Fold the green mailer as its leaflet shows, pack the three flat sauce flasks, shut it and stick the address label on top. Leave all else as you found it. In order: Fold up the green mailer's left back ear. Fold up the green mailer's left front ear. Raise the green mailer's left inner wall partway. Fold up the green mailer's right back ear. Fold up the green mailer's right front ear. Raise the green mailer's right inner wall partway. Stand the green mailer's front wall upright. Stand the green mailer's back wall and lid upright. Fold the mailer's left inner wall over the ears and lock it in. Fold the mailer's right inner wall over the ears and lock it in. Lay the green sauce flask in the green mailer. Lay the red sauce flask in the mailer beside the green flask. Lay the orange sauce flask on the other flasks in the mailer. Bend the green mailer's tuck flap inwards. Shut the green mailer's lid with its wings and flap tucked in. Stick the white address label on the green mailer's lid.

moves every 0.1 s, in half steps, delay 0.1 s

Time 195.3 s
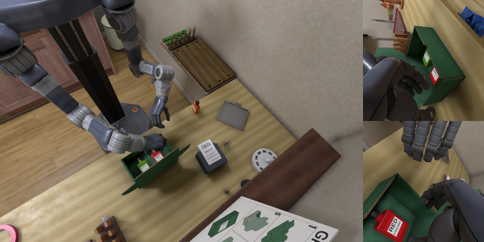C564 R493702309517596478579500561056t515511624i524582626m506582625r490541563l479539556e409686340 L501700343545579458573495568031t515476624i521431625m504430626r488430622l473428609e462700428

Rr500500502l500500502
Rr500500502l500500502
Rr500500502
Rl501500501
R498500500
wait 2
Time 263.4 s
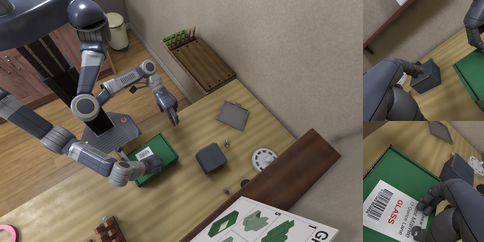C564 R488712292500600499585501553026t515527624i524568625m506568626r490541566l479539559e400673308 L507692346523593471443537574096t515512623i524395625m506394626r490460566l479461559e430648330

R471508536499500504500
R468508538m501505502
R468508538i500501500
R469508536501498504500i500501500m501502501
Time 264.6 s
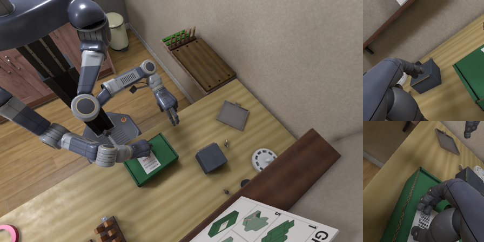C564 R476712308504600502585495553027t518527624i524568625m507570626r490541566l479539559e387687316 L506692346523593471443537574096t515512623i524395625m506394626r490460566l479461559e430648330

R525506467t497499500m500498499
R526506463t496498500
R524508463500500498500
R523508464t495497500
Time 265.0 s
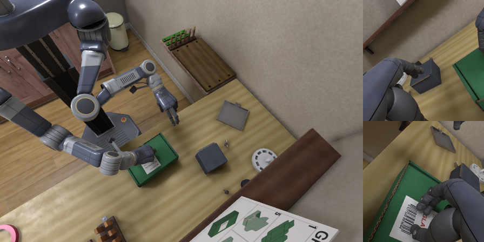C564 R482712301504600503585495553024t518528624i524568625m507568626r490541566l479539559e392682312 L507692346523593471443537574096t515512623i524395625m506394626r490460566l479461559e430648330

R523508464t494496501
R524506463t493496501
R524508463t492496501
R523508466t492495501
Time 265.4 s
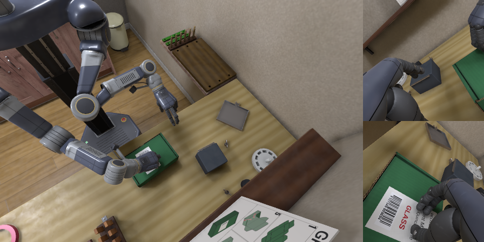C564 R488712294504600503585495553025t517528624i524568625m507568626r490541566l479539559e398675308 L506692346523593471443537574096t515512623i524395625m506394626r490460566l479461559e430648330

R512510478
Rt492496501
Rt492496500
hold
R497510495t493491500i500503500m500503500
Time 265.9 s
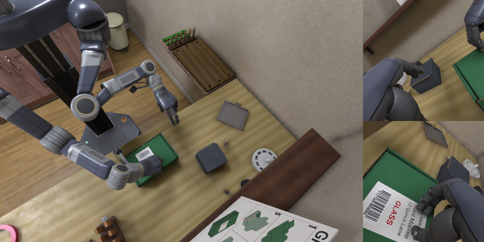C564 R490711291504600503585495553026t515527624i524568625m507568626r490541566l479539559e400673307 L506692347523593471443537574096t515512623i524395625m506394626r490460566l479461559e430648330

R497500497t494481500i500512500m500512500
R496486499t494470498i500520500m500520500
R491466502500502498500t498462496i500525500m500525500
R485448503500506498500t504473496i500522500m500526499
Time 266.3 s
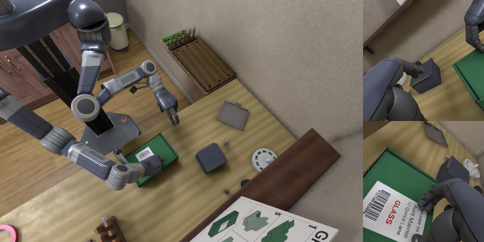C564 R490710291504600503585495553063t509505624i524583626m507583626r490541566l479539559e399673307 L507692346523593471443537574096t515512623i524395625m506394626r490460566l479461559e430648330

R458450502501516496500t506488499i500515499m500519499
R432458502502526492500t505499501i500508499
R411466501502532490500i500506499
R402464499503538488500
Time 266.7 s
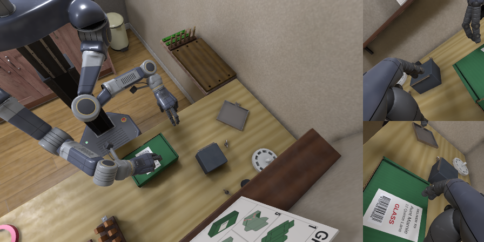C564 R480700291509600502591490540096t514486622i524603625m507605625r490541566l479539559e388684310 L507692346523593471443537574096t515512623i524395625m506394626r490460566l479461559e430648330

R396464497503540488500
R396464497503540488500t501501500
R397464500505540489500
R397464500505540489500
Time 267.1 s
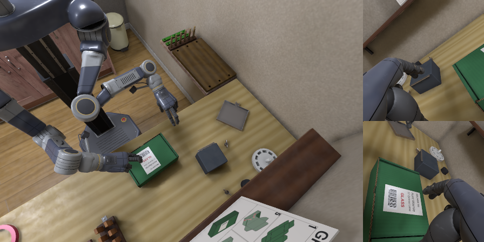C564 R458692290520598500597480511096t515488623i524606624m507606625r490541566l479539559e372696320 L506692346523593471443537574096t515512623i524395625m506394626r490460566l479461559e430648330

R414470499502534492500
R435476498501526494500
R461486499503516497500
hold
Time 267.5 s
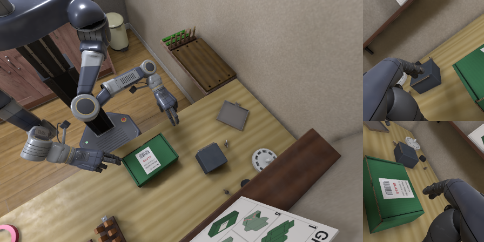C564 R441686290526596496596474488096t515488623i524606624m507606625r490541566l479539559e363699326 L506692346523593471443537574096t515512623i524395625m506394626r490460566l479461559e430648330

hold
L500500502
hold
hold
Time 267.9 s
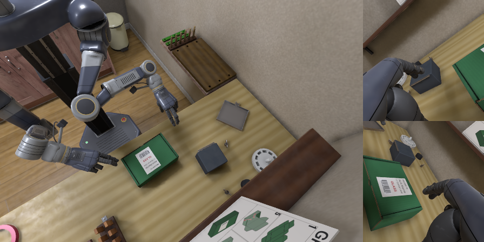C564 R441686290526597497596474487096t515488623i524606624m507606625r490541566l479539559e363699326 L507692346523593471443537574096t515512623i524395625m506394626r490460566l479461559e430648330

hold
hold
hold
hold
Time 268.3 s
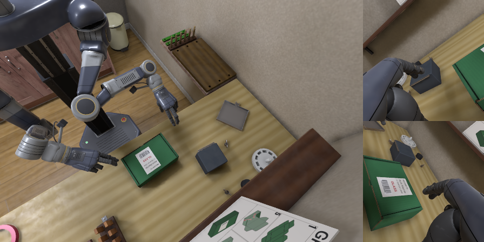C564 R441686290526597497596474487096t515488623i524606624m507606625r490541566l479539559e363699326 L507692346523593471443537574096t515512623i524395625m506394626r490460566l479461559e430648330

hold
hold
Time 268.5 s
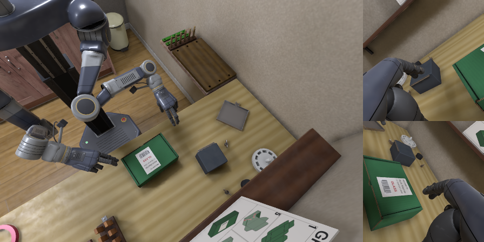C564 R441686290526597497596474487096t515488623i524606624m507606625r490541566l479539559e363699326 L507692346523593471443537574096t515512623i524395625m506394626r490460566l479461559e430648330

hold
hold
hold
hold
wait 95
done
